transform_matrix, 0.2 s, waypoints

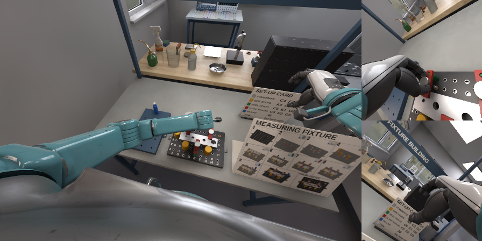R 502 -269 384, 56 0 -83, 83 0 56, 65, tips 15 6 125, 24 87 125, 7 87 126. L 471 63 96, 0 0 -100, -73 -68 0, 22, tips 15 -28 124, 24 -64 126, 6 -66 125. Base. Head 14 53. Camera 97 18 660, 58 15 -80, 25 -97 0
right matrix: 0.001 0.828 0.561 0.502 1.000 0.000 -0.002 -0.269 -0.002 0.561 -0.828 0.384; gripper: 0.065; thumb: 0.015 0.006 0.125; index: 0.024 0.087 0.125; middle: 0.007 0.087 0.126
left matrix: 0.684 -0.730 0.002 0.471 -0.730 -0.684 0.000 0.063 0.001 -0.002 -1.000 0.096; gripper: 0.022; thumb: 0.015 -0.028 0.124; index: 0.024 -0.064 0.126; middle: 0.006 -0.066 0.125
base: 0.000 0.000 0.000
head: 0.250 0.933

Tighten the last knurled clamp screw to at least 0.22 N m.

right matrix: 0.001 0.827 0.562 0.501 1.000 0.000 -0.002 -0.269 -0.002 0.562 -0.827 0.384; gripper: 0.066; index: 0.024 0.086 0.125
left matrix: 0.433 -0.902 0.002 0.471 -0.902 -0.433 0.000 0.063 0.001 -0.002 -1.000 0.096; gripper: 0.006; thumb: 0.017 -0.055 0.115; index: 0.022 -0.051 0.122; middle: 0.005 -0.053 0.120
